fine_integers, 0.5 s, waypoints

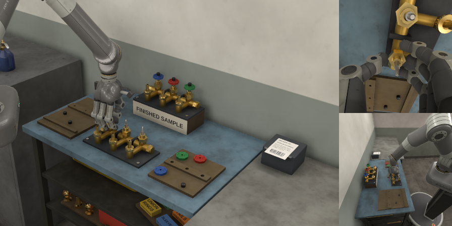R 477 211 69, 1 1 -100, -69 -73 -1, 36, tips 0 -27 177, 30 16 176, 0 32 180, -30 17 176. Base. Camera 324 -1283 917, 22 85 -48, 97 -24 2
47709,21072,6940,-29121,11607,-48,3636,0,-2727,17656,3034,1551,17604,0,3239,18022,-3034,1660,17600,0,0,0

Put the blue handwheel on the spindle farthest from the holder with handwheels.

49919,17450,11940,-30133,8610,-80,6697,0,-4654,17620,3034,4312,17836,0,4478,17810,-3034,4207,17816,3,1,-9
